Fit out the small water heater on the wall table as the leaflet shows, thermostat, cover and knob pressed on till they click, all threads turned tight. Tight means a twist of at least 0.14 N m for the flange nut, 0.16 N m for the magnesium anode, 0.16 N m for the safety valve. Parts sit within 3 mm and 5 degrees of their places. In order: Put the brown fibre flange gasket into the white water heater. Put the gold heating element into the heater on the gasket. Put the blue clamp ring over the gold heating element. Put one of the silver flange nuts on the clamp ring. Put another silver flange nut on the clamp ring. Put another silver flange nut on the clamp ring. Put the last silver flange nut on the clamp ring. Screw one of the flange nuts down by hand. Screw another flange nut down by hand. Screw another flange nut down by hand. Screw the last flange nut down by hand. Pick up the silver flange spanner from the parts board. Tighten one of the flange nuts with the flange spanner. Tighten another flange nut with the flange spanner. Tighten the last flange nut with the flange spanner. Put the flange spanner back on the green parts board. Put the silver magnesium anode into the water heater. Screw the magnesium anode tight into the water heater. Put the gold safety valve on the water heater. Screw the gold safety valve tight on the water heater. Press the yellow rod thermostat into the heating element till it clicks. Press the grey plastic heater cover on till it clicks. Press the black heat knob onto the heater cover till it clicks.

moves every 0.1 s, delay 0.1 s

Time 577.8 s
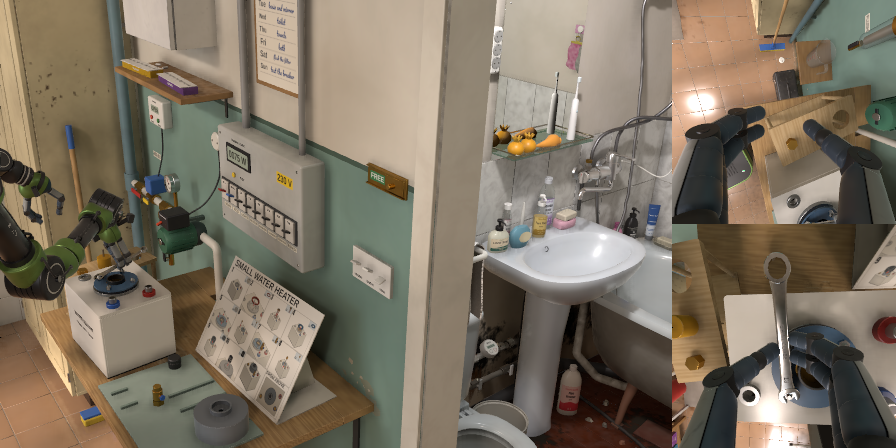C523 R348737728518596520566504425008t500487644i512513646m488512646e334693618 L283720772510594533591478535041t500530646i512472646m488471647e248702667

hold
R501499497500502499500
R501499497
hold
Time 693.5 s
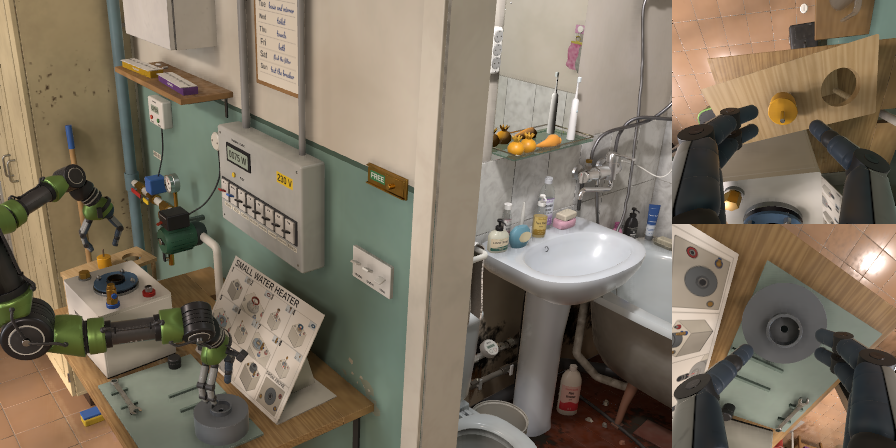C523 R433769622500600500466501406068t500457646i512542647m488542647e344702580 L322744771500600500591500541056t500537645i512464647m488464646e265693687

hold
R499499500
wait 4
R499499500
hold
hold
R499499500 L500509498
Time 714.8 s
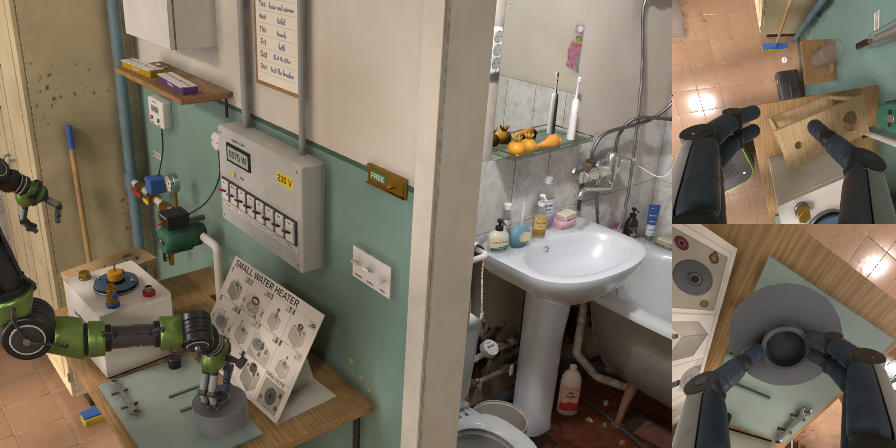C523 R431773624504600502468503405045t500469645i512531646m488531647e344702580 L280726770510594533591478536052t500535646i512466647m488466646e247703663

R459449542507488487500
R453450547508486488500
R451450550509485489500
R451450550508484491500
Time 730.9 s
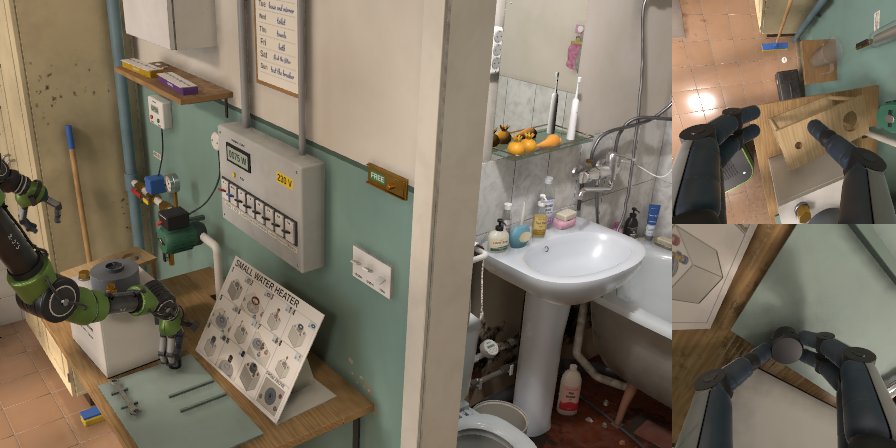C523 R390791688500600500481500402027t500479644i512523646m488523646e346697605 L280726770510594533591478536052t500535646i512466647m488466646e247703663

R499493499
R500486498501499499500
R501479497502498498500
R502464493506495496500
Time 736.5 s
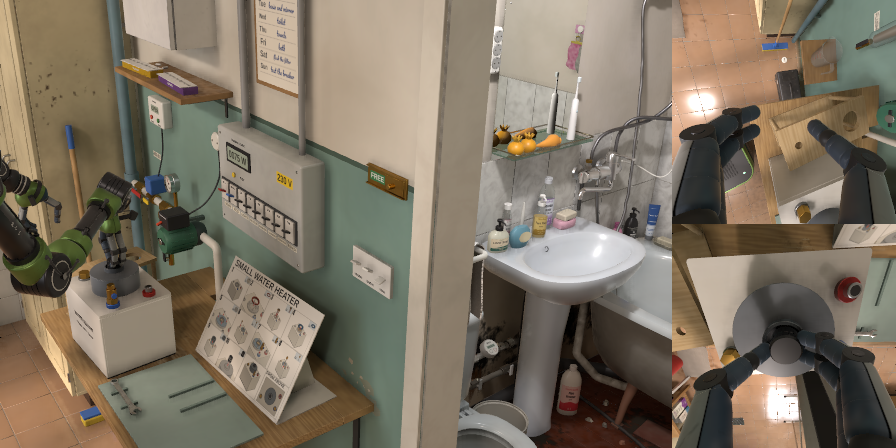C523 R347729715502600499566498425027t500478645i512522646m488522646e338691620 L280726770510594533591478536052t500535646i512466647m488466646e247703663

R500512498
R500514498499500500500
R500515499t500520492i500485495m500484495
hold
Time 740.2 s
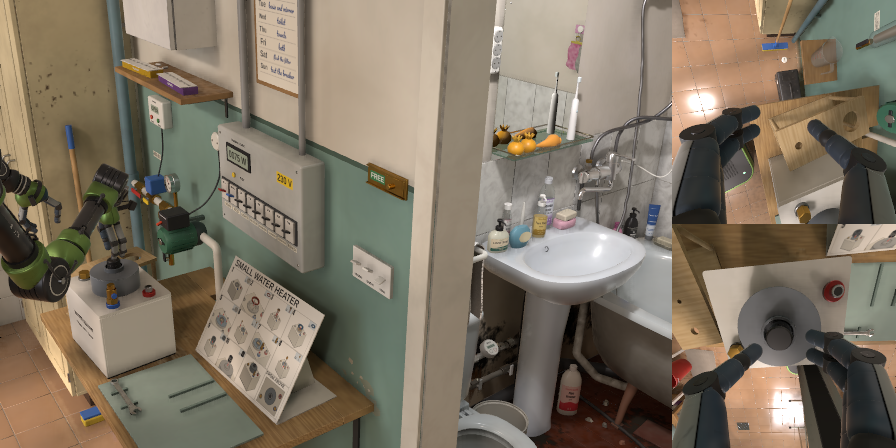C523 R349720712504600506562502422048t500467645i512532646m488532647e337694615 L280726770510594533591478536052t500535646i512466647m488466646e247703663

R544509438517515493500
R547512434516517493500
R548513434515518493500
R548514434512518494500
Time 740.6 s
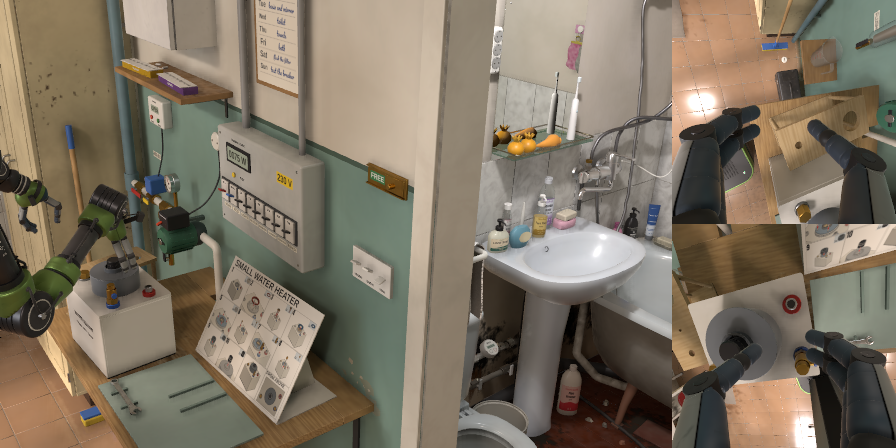C523 R363721695513596523550514414048t500467645i512532646m488532647e334702592 L280726770510594533591478536052t500535646i512466647m488466646e247703663

R548514434509518495500
R549514435506518498500
R548513436503517500500
R545512441501515501500
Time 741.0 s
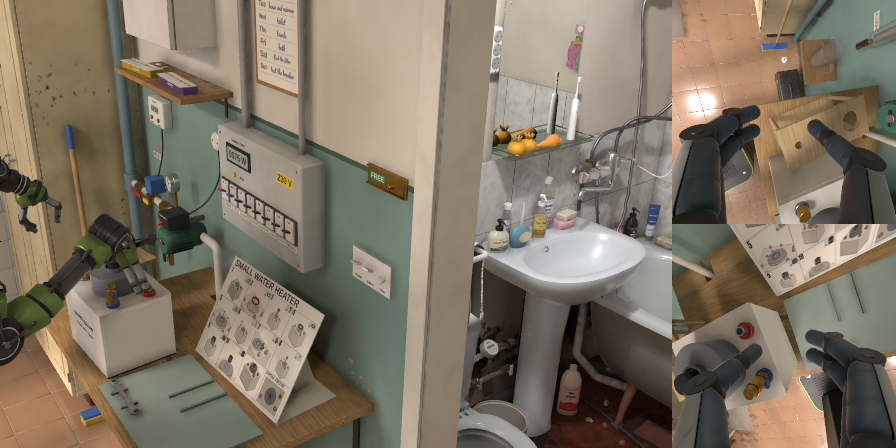C523 R379726674523592531533522408048t500467645i512532646m488532647e325704572 L280726770510594533591478536052t500535646i512466647m488466646e247703663

R540511447499513502500
R534510456498510503500
R527508465498507503500
R519505474498505503500
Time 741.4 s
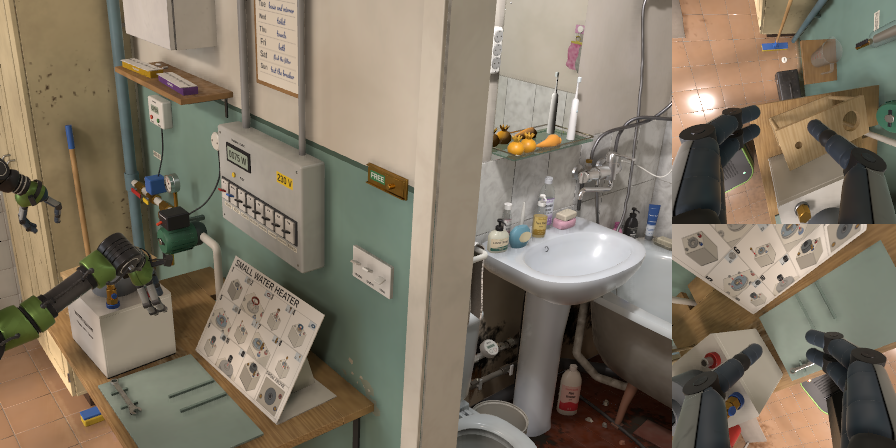C523 R393729657525593528518524405048t500467645i512532646m488532647e320703568 L280726770510594533591478536052t500535646i512466647m488466646e247703663

R513503483
R507501490
hold
hold
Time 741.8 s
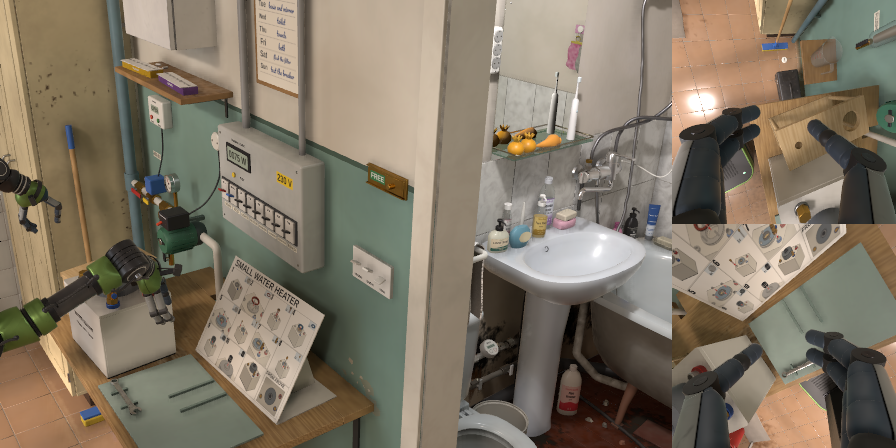C523 R398731650524594526514523404048t500467645i512532646m488532647e319703569 L280726770510594533591478536052t500535646i512466647m488466646e247703663

hold
hold
hold
hold
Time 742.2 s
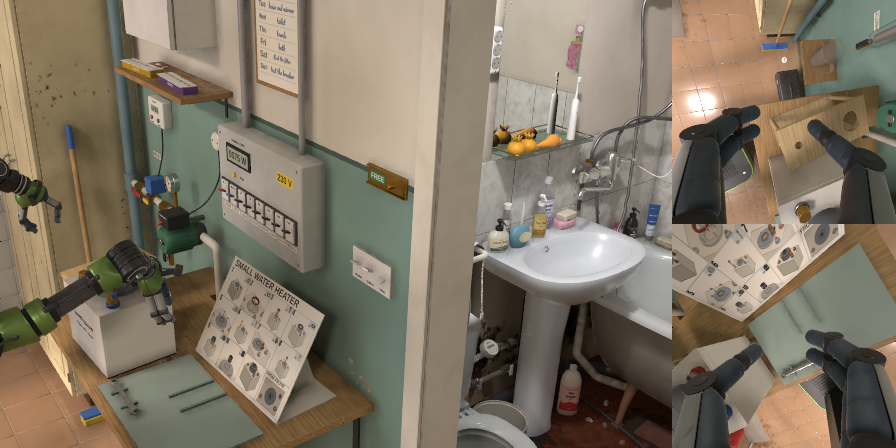C523 R398731650524594525514522404048t500467645i512532646m488532647e320703569 L280726770510594533591478536052t500535646i512466647m488466646e247703663

hold
hold
hold
hold
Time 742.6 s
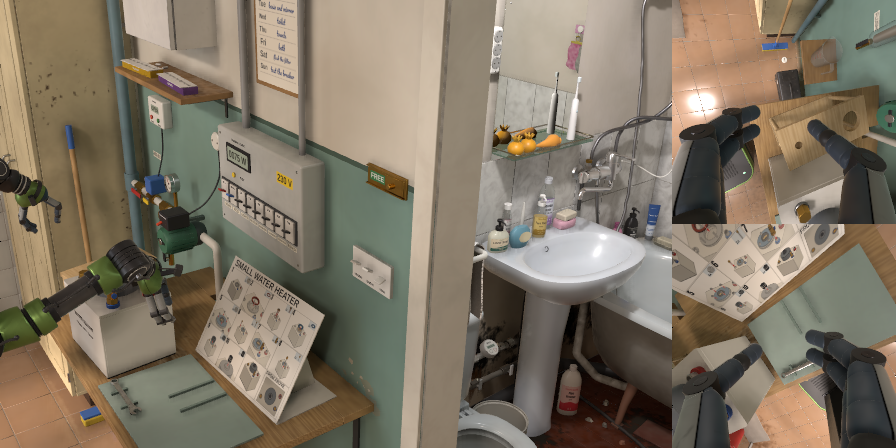C523 R398731650524594525514522404048t500467645i512532646m488532647e320703569 L280726770510594533591478536052t500535646i512466647m488466646e247703663

done
